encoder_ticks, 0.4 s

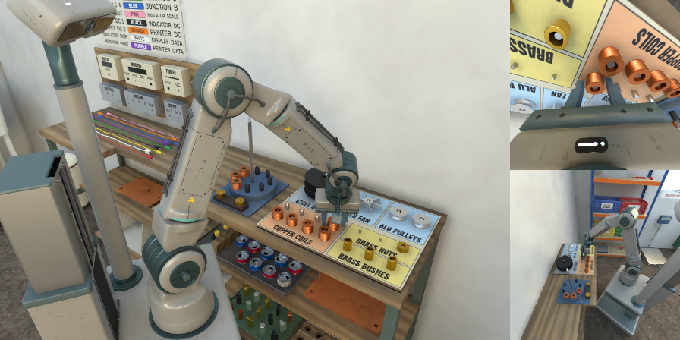R joints -16 17 -14 120 35 40 -89, 503 101 34, 13 31 -94, -91 42 1, 42. Torso joints 370. Base. Camera 78 -622 668, 23 84 -49, 96 -29 -4
1865,2245,1894,3412,2450,2498,1038,42,370,0,0,2048

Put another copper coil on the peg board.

1821,2179,1885,3405,2386,2539,1149,45,370,0,0,2048
